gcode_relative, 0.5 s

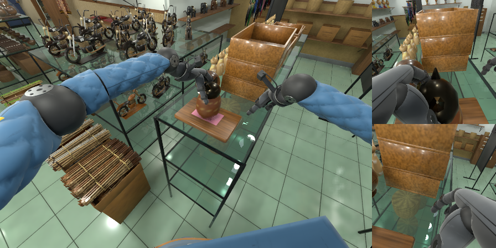R 515 -364 1178, 31 29 -91, 61 -79 -5, 49, tips 17 2 124, 28 91 125, 6 44 75, -13 40 67. L 582 -186 1217, -26 -46 -85, -87 50 0, 80, tips 18 1 124, 28 -96 125, 6 -94 125, -16 -88 121. Camera 99 -14 1562, 69 -11 -72, -16 -99 0

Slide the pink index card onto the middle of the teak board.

T1 G91 G1 X0.2 Y-0.6 Z-0.3 A0.0 B0.0 C0.0 S48.5
T2 G91 G1 X0.3 Y-0.5 Z-0.4 A0.0 B0.0 C0.0 S95.3
T2 M100 (thumb) -0.5 14.2 -2.0
T2 M100 (index) 0.8 -10.3 -1.1
T2 M100 (middle) 0.0 -13.7 -0.1
T2 M100 (ring) -1.2 -14.1 -0.1
